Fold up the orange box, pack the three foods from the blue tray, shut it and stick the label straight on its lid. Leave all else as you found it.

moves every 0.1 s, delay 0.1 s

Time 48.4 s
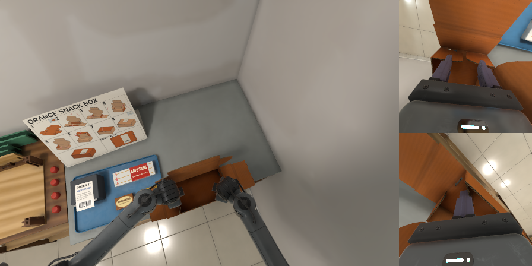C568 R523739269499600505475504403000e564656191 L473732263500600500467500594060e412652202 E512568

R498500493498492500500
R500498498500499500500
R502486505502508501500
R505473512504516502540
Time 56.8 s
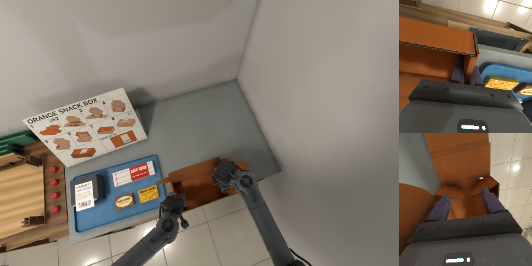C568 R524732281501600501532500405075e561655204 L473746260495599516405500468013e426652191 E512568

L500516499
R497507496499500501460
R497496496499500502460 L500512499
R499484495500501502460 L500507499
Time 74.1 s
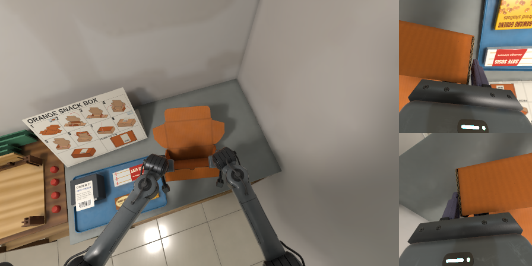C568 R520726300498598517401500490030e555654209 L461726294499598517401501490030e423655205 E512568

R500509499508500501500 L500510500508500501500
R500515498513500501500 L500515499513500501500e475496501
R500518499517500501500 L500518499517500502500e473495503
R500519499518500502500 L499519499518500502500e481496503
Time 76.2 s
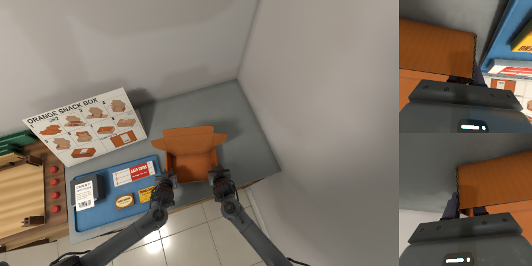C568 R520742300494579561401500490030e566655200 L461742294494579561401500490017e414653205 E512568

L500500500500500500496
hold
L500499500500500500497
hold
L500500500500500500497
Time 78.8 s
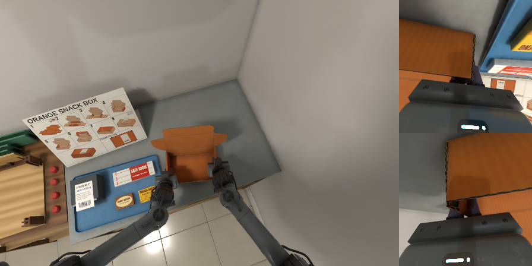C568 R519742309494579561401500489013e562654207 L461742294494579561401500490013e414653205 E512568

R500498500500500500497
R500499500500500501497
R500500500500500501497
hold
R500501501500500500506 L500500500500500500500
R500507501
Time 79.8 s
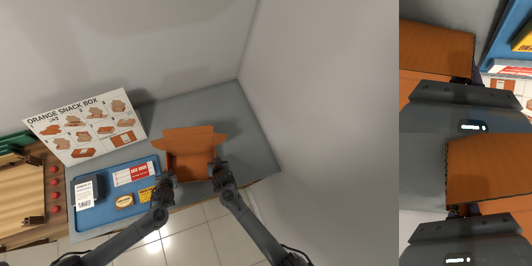C568 R518743309493579561401500489014e561654208 L461743294493579561401500489013e415653205 E512568

L501499499500501500515
R502510499
R502502497
R502501497
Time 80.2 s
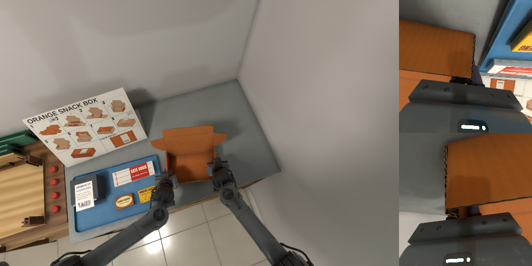C568 R518744309493580560401499489013e561654209 L461742294493579561401500489017e415653205 E512568

R501501498
hold
L499500501
L499500508
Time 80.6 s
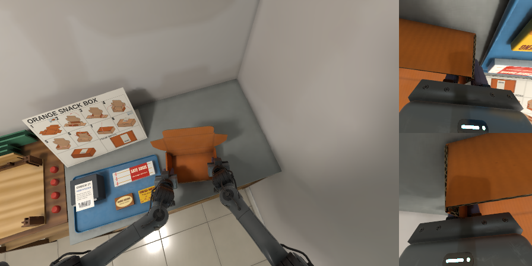C568 R519743309493580560401500489013e561654208 L461742294494579561401500490028e414653205 E512568

L498500516
L498500521
L497500520
L499500511
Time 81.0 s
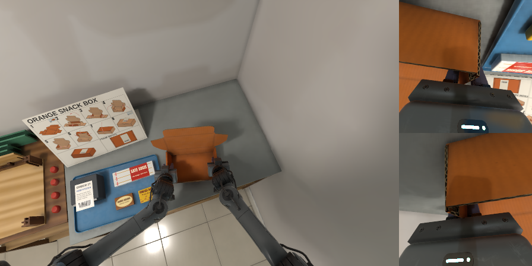C568 R519743309494580560400500490013e561654208 L461742301494579561401500490028e415654209 E512568

L499500503
hold
L499501500500500500496
hold
hold
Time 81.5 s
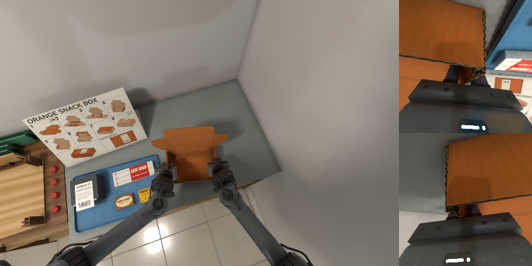C568 R519744309494580560401500490013e561654208 L460742303494579561401500490028e416654210 E512568

R500502499502500500500
L500500499500500500496
hold
R500502499 L499500500500500500496
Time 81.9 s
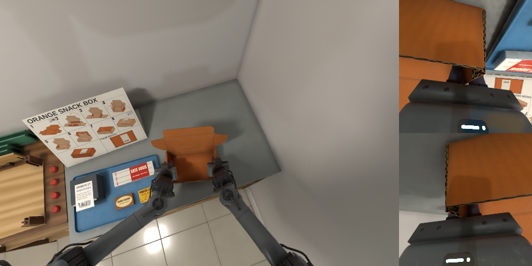C568 R519743309494580560401500490013e561654208 L460742303494579561401500490020e416654210 E512568

hold
L499500500500500500496
hold
L500500499500500500497
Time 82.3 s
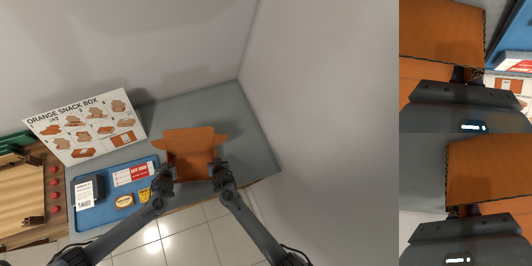C568 R519743309494579560401500490013e561654208 L460742303494579561401500490014e416654210 E512568

hold
L500500500500500500497
L500499500500500500497
L500498500500500500497
L500498500500500500497
L500499500500500500497
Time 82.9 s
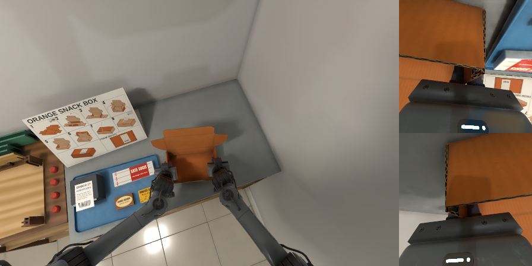C568 R519743309494579560401500490013e561654208 L460742303493579561401500490013e416654210 E512568

L500500500500500499497
L500500499500500499497
R500503499501500500508
R500506502504500500500
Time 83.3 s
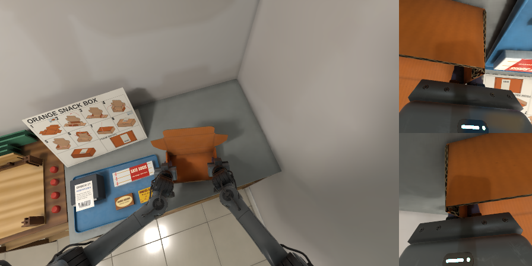C568 R519743309493579560401500490013e561654208 L460742303493579561401500490013e416654210 E512568

R499509505507500500500
R500514506509501500500
R500517504511501500500 L500499500
R501519502
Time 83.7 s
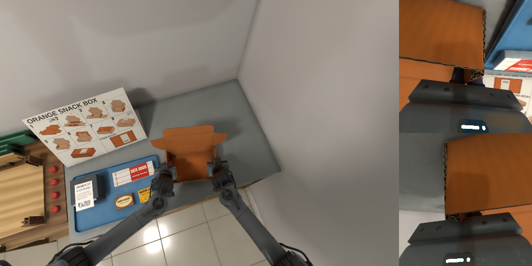C568 R518744311492577564401500489014e560654209 L460742303493579561401500489013e416654211 E512568

R499500500500500500500 L499500500500500500500
hold
R498501502503500500508
hold
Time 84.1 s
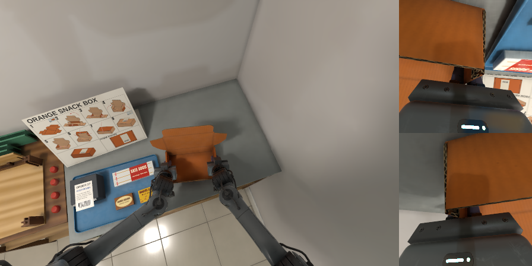C568 R518743311492578562401500488014e561654209 L460742303493579561401500489013e416654211 E512568

hold
R499503500503501500507 L499500500
R499506501504501500500 L498501500
R499510502505502500500 L497502500
R500513502506502500507 L497501501
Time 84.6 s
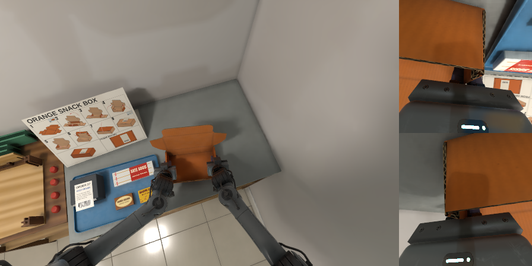C568 R518743311493577564401500488014e560654209 L460743303493579560401500488013e416654211 E512568

R500515502506502501500 L497501500
R500516501
hold
hold
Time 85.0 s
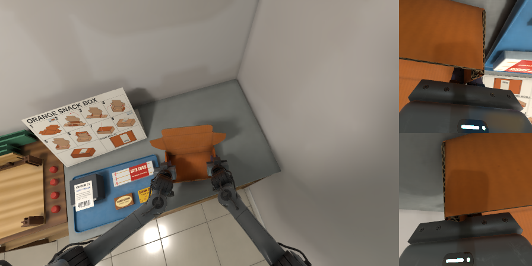C568 R518743311492576565401499489014e560654209 L460743303493579561401500489013e416654211 E512568

hold
hold
hold
hold
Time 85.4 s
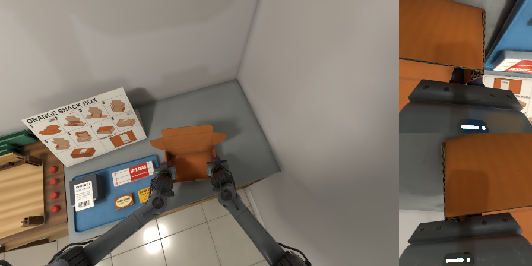C568 R518743311492576565401500489014e560654209 L460743303493579561401500489013e416654211 E512568

hold
R500508500504501500490 L497501500500500500494
R500501499503501500512 L497501500500500500494
R499500499 L497501500500500500494
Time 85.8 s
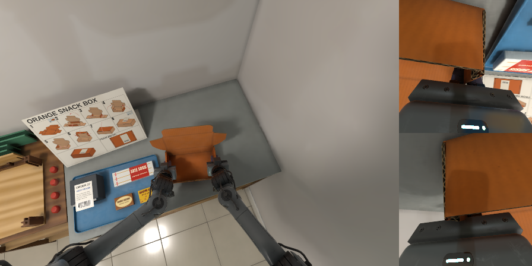C568 R518743311493576565401500489014e560654209 L460742303493579561401500488013e416654211 E512568

R499500500
hold
R500502499503501500500
hold
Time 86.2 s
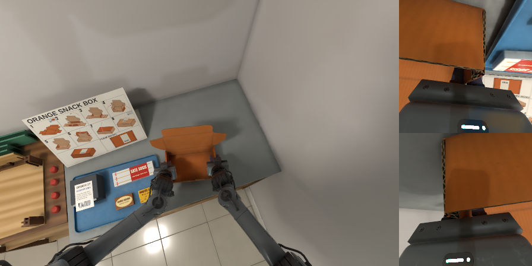C568 R518742311493575566401500490026e560654208 L459743303493579560401500488013e416654211 E512568

R501503499
R503503499502500497500 L497501500
R506503499502500494500 L496502500
R508503499501500493500 L495502500
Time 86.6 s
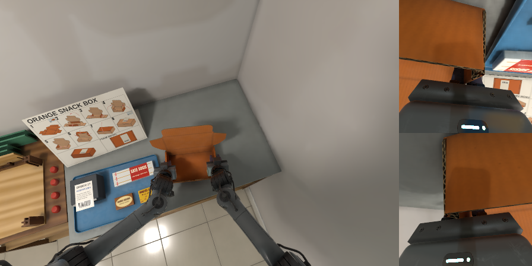C568 R518742312495574567401503490026e560654209 L459743303493579560401500488013e416654211 E512568

R510503499501501494500
R508503499501500496500 L494502500
R506505499
R506509499501500499500
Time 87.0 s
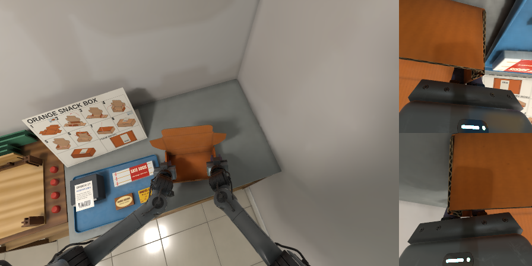C568 R520742312500574567401509490026e559654209 L459743303493579560401500488013e416654211 E512568

R506513500
R506517501
R506519502
R506518502
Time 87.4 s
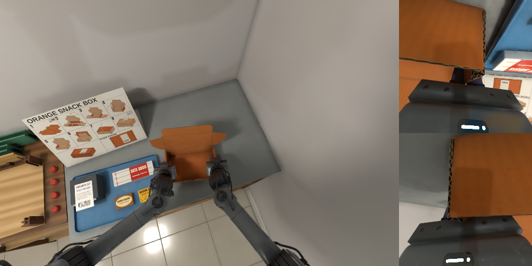C568 R519743312500575566401509490026e558654210 L459743304493579560401500488013e416654211 E512568

hold
hold
hold
R504516504 L495502500
R502517504 L495502501
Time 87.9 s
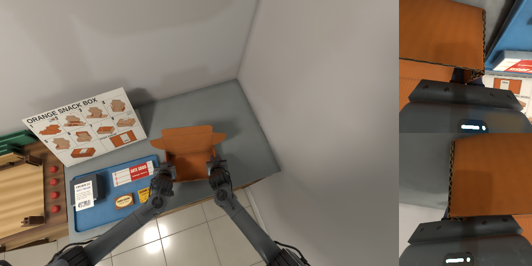C568 R519744311500576564401509490026e558654210 L459743303493579560401500488013e416654211 E512568

R500517503505500500500 L496502501
R499516501505501501500
R499511499504501502500
R498506498503501503500
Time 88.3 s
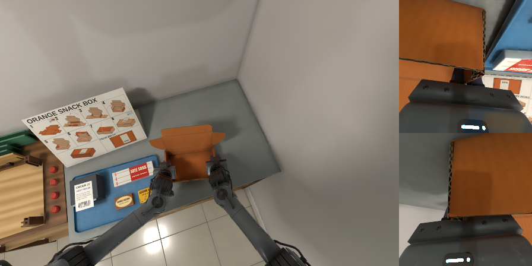C568 R519744312499577564401508489026e557654211 L459743304492579560401500488013e416654211 E512568

R497500497501501505500
R496496496500501505500
R497496497501500503500
hold
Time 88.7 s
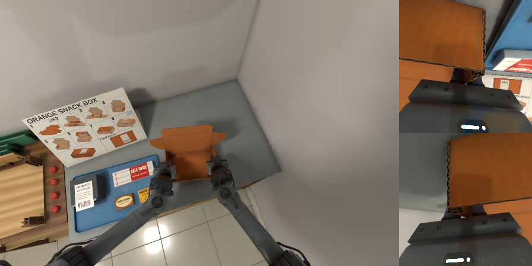C568 R518743311495578562400501490026e559654209 L459742304493579560401500488013e416654211 E512568

R500499500
hold
hold
hold
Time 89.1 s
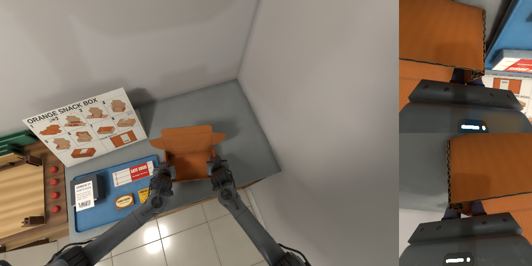C568 R518742311494577563401500490026e560654208 L458743304493579561401500489013e416654211 E512568

hold
R500501499
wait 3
R498501499500500500492 L499502501501500500500
R497502499501500500500 L498502502503500500500
R497502500501499500474 L498502502503499500514
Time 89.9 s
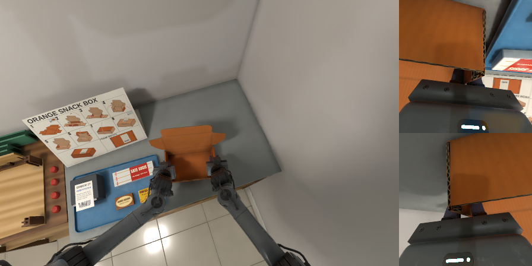C568 R517742311494577563401500490026e559654208 L458743304493579561401500488013e415654211 E512568

L498502502
hold
hold
R500501500500501500500
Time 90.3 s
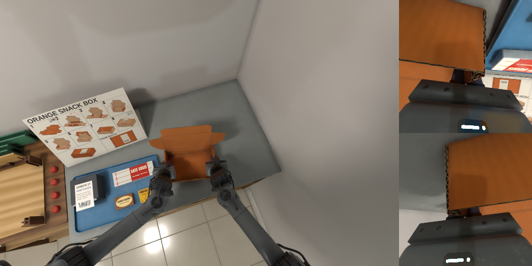C568 R517743311493577563401500489013e559654209 L458743304492579561401500488014e416654211 E512568

hold
R501501500 L497502502502500502500
L494502502503500505500
R502502500 L491502502503500507500
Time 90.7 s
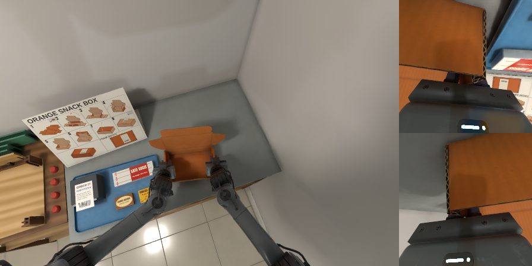C568 R517743311493577563401500489013e559654208 L458743305491578563401498488027e416654211 E512568

R503502500 L489502502501500508500
L488502501500500506500
L491503501
L493506501502501502500
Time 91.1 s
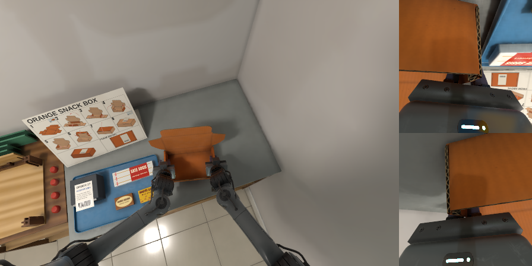C568 R516743311493577564401500489013e559654208 L456742305485577562401490488027e418655213 E512568

R504502501 L493510502
L493514502
L493516503
L493517503
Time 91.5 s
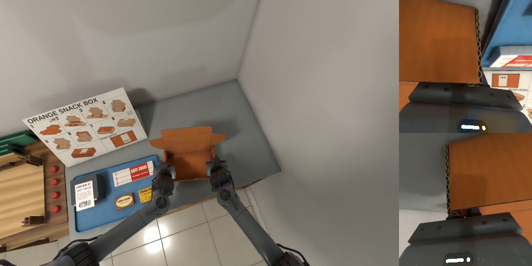C568 R517743311493577564401500489013e559654209 L456744305486577563401491489027e418655213 E512568

hold
hold
hold
R501502501 L494510505504500501500
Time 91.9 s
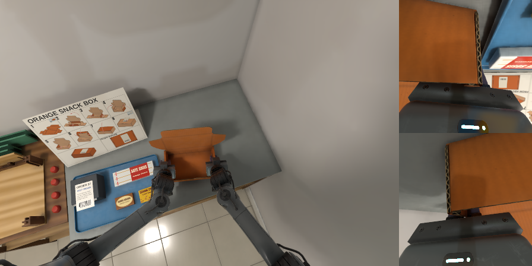C568 R517743311493577564401500489013e559654208 L456744305486578561401491489027e418655213 E512568

R499502502501501500513 L495506505503500500500
L495505505
hold
hold
